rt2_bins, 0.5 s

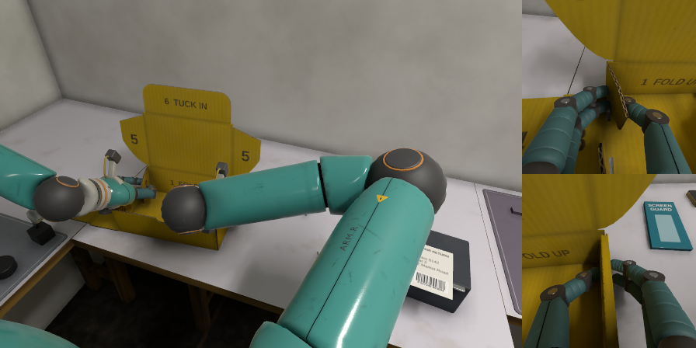R 551 -102 33, 75 -7 -66, -9 -100 1, 12, tips 0 -20 144, 12 9 146, -12 11 146. L 571 107 30, 82 -11 -56, -12 -99 2, 0, tips 0 12 145, 12 -7 146, -12 -3 146. Base. Camera 45 -250 537, 77 13 -62, 18 -98 2

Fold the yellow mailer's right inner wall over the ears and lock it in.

0 128 128 127 127 126 128 255 128 145 120 128 115 120 128 115 121 128 128 128 128 128 128 254 128 129 128 128 128 128 128 128 128 128 128 128
